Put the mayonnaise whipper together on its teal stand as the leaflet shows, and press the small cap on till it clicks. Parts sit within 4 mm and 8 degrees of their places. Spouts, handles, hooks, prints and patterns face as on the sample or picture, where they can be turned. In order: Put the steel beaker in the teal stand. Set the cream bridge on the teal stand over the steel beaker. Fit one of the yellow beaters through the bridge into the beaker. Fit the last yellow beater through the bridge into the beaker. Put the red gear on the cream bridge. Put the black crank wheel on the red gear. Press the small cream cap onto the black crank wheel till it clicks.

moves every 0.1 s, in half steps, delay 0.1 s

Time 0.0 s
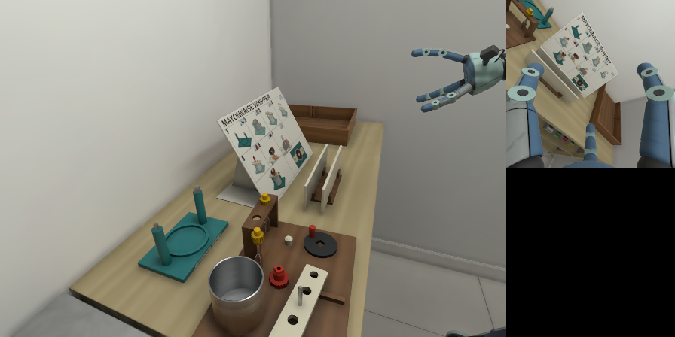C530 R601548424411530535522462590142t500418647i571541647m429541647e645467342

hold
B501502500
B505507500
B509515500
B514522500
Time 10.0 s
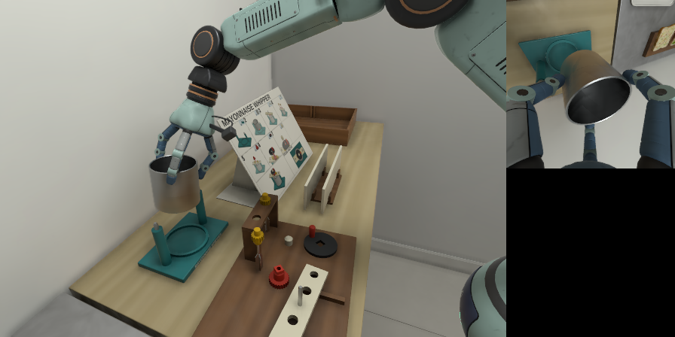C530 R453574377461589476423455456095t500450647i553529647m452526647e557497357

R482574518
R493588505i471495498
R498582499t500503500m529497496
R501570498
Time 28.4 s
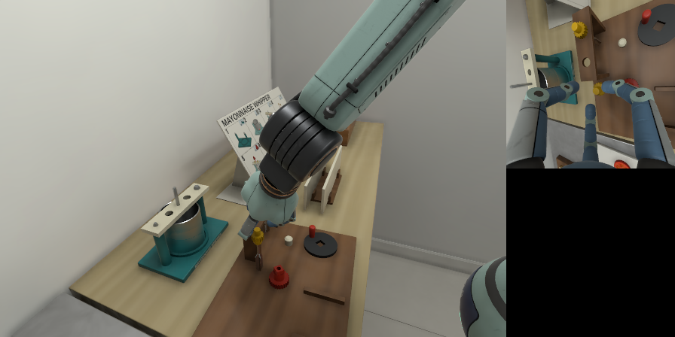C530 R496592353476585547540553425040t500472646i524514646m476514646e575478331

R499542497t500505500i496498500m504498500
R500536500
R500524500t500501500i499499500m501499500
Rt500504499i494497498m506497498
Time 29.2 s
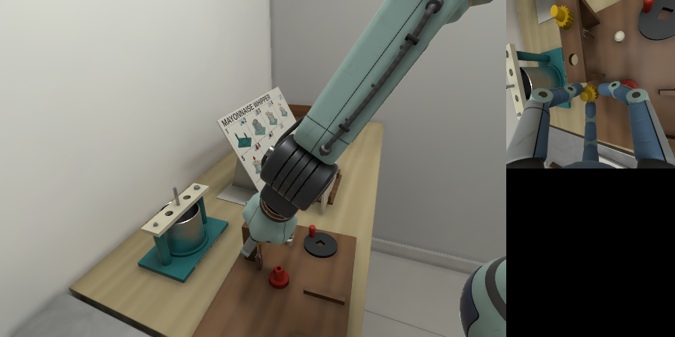C530 R496601352476585547540553425026t500479645i518511645m482511645e568482331

Rt500497502m501499502
Rt500497500i497498501m503498501
Rm504498501
Ri496498500m505497500
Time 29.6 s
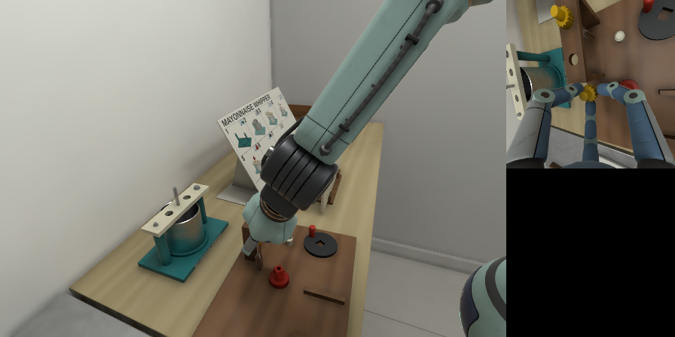C530 R496601352476585547540553425024t500478647i517510646m484509647e568482331

Rt500501500i499499499m502499499
Rt500505498i495497497m505497496
Rt500508497i491495495m509495494
hold
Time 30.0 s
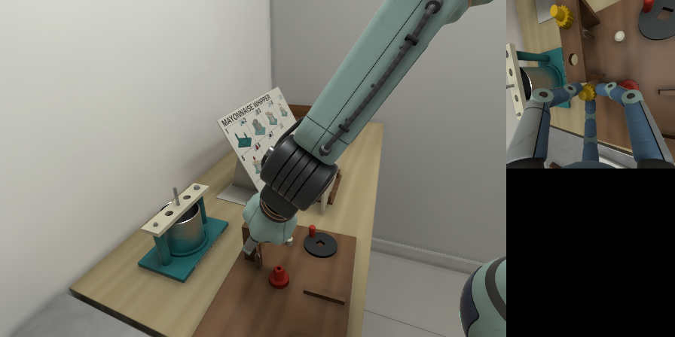C530 R496601352476585547540553425021t500478647i515508646m486508647e568482331

Rt500506498m508496496
Ri492496496
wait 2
R500488500
R500472500497504501500
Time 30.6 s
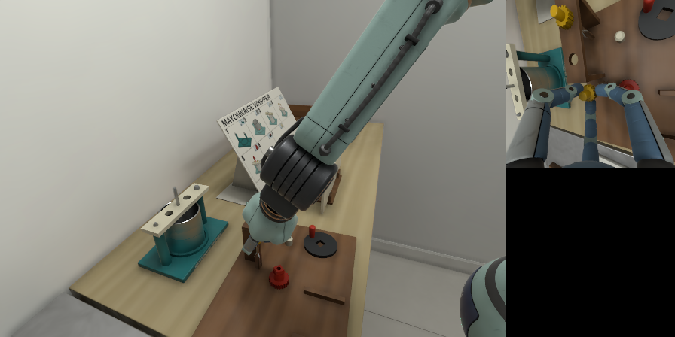C530 R496601352476585547540553425019t500479646i514508646m487508646e568482331

R495456502495518506500
R488448506492534512500
R483452507487552518500
R479460507483564525500
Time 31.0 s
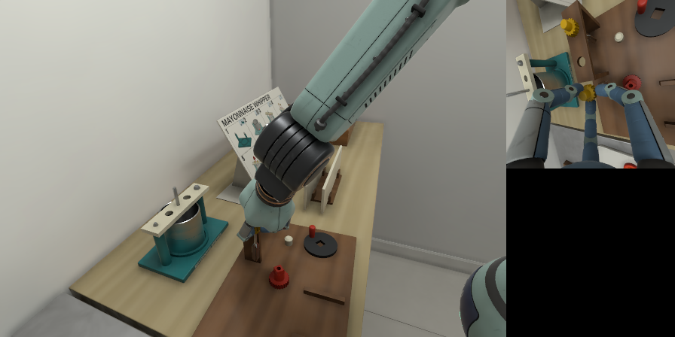C530 R495593353478586547527551419019t500479646i514508646m487508646e572479331

R479468507483570527500
R480474508483572525500
R480478510482570524500
R478478509482570524500
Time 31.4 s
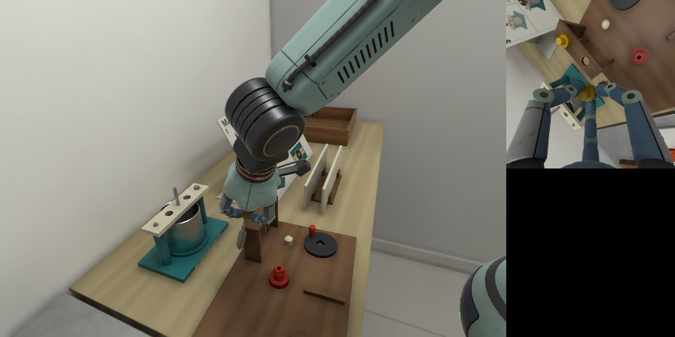C530 R491586354485588545474540412019t500479646i514508646m487508646e572480332

R478480509484568524500
R478480509484570524500
R478482509482570523500m507496497
R477482511482570523500
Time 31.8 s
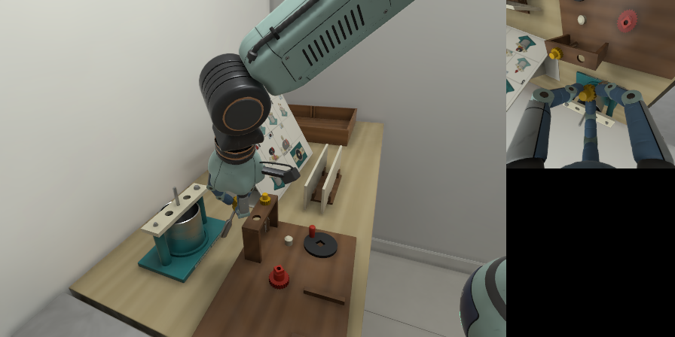C530 R486581356492592539427521435019t500479646i514508646m487508646e569482333

R477482511482570523500
R477482511481572522500
R475482510480572519500
R474484512480572519500
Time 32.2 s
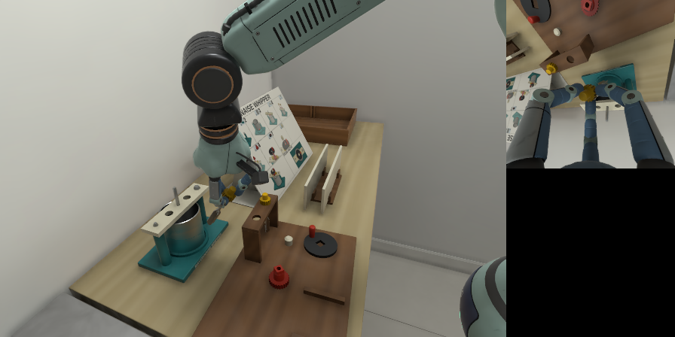C530 R481577358495595530402501481019t500479646i514508646m486508646e565484336

R474484512480570519500
R476484513479570516500
R474484512477572516500
R473484514477572516500
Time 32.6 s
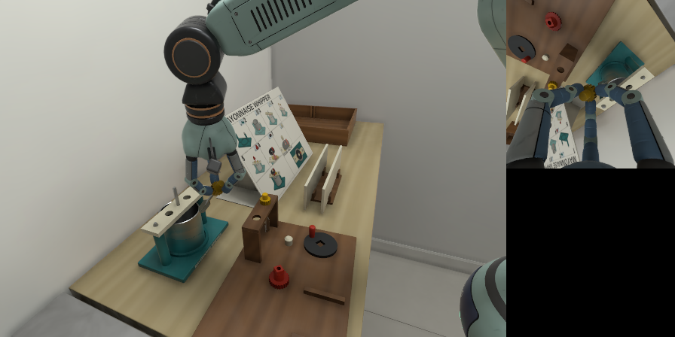C530 R476574360495598517407489534019t500479646i514508646m486508646e562488339

R473484514476572513500
R474484512474570512500
R474486512472568511500
R473486514471568510500
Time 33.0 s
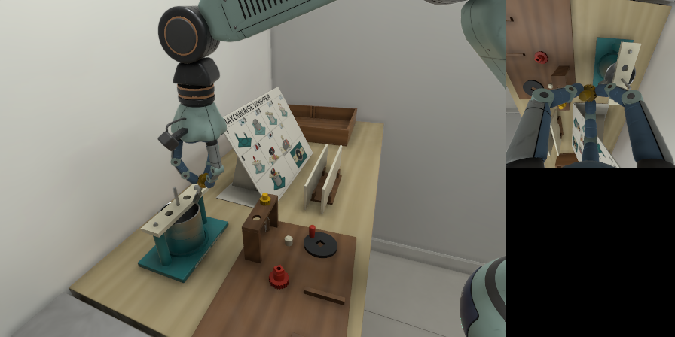C530 R470570363491600502440493579019t500479646i514508646m486508646e560491344

R473484516467570509500
R473484514466568506500
R472486513464568505500
R472486513464566505500
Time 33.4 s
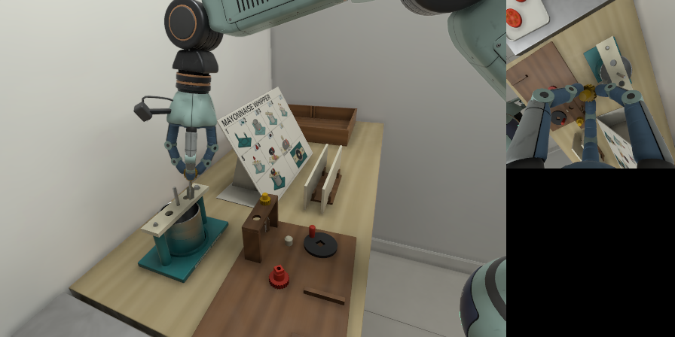C530 R464567365482597486487512598019t500479646i514508646m486508646e558494349

R468486516461566503500
R463484518459562502500
R455488520462552500500
R449492522467544500500
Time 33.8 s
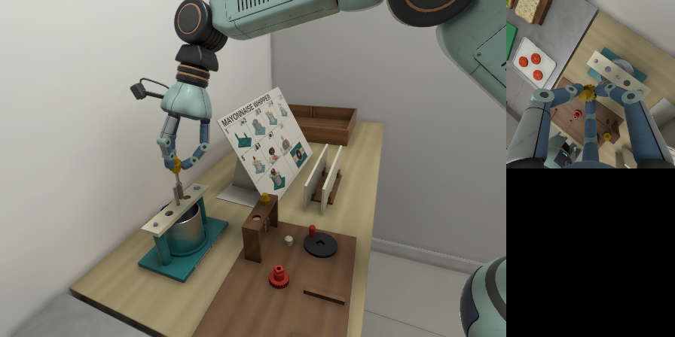C530 R456564368470590470533540586019t500479646i514508646m486508646e556498355

R458506518479526501500t500506498i491496496m507497497
R472520513493510501500
R487528505
R496526500
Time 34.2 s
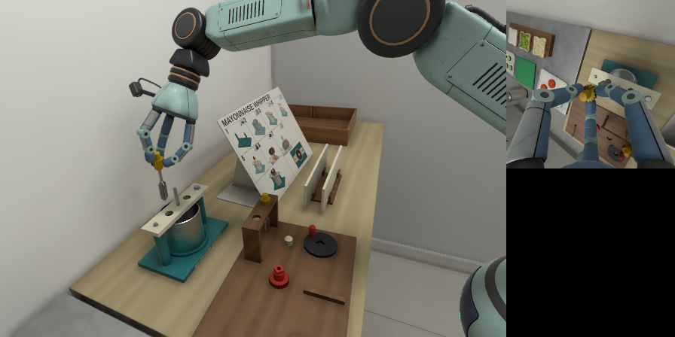C530 R447565372463585463550552569019t500480646i514509646m486508647e550507360

R500518500
R500512500
R500506500
R500504500
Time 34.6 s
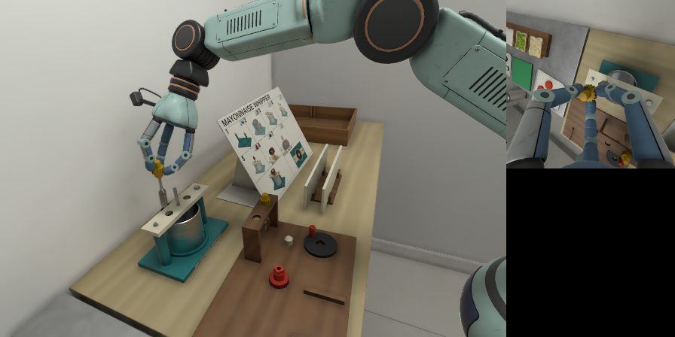C530 R447569372463585463550552569019t500480646i514509646m486508647e550508360

hold
hold
hold
R500502500499502497500
R500504500496502494500
